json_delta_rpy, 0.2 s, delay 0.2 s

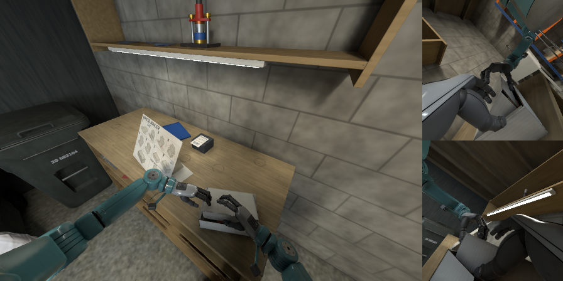R 388 24 120, 34 80 -50, 45 33 83, 74, tips 15 2 125, 21 90 126, 4 90 125. L 406 118 109, 2 -53 -85, -10 84 -53, 46, tips 15 -19 125, 21 -83 125, 4 -77 126. Base. Head 12 37. Camera 113 17 674, 78 16 -61, 20 -98 0

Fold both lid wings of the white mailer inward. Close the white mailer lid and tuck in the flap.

{"right": {"position": {"x": -1.8, "y": 0.1, "z": 0.1}, "grip": 0.73, "thumb": {"thumb_x": 0.1, "thumb_y": 1.0, "thumb_z": -0.2}}, "left": {"position": {"x": -1.9, "y": -0.6, "z": -6.8}, "grip": 0.31, "middle": {"middle_x": -0.1, "middle_y": 1.0, "middle_z": -0.3}}}
